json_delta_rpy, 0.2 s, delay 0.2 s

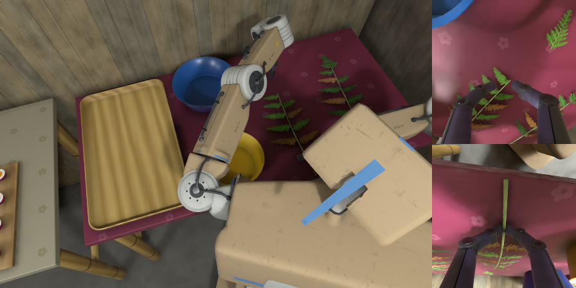R 343 14 17, 34 24 -91, -57 82 0, 0, tips 0 -8 145, 0 7 146. L 578 192 95, 8 -12 -99, 93 -34 12, 25, tips 0 21 146, 0 -20 147. Base. Camera -167 151 949, 45 17 -88, 25 -97 -6

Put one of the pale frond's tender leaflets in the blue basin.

{"left": {"position": {"x": -1.9, "y": -3.9, "z": -4.8}, "rotation": {"roll": -1.8, "pitch": 1.5, "yaw": 7.5}}}
